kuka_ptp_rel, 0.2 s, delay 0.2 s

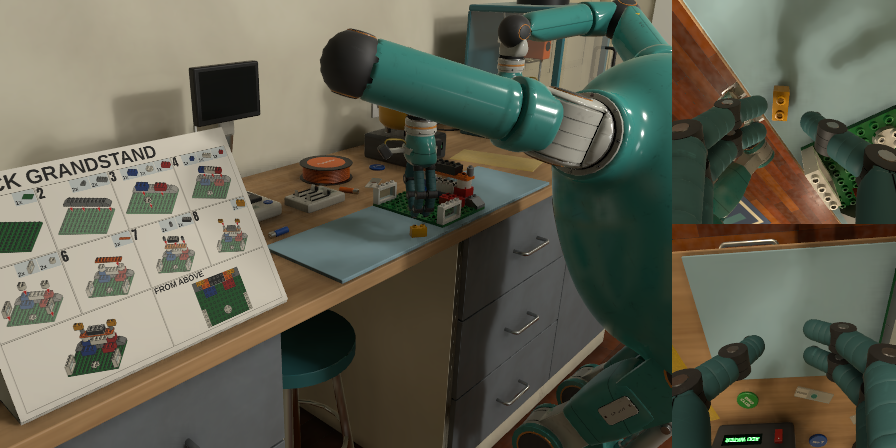R joints 132 82 -88 125 110 -84 -19, 410 -195 144, 0 0 -100, 1 100 0, 29, tips 0 -24 146, 12 22 146, -12 23 147. L joints 127 81 -95 136 -81 75 46, 374 189 72, 1 0 -100, 84 -54 1, 25, tips 0 21 145, 12 -20 146, -12 -21 147. Torso joints 377. Base. Camera -319 1129 494, 65 -67 -37, -72 -70 0

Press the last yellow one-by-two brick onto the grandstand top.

R: PTP_REL {A1 -0.35, A2 1.10, A3 0.02, A4 0.76, A5 -0.24, A6 0.05, A7 -0.38}
L: PTP_REL {A1 0.00, A2 -0.02, A3 0.00, A4 0.04, A5 -0.02, A6 0.00, A7 0.06}
L: GRIP(24.7)
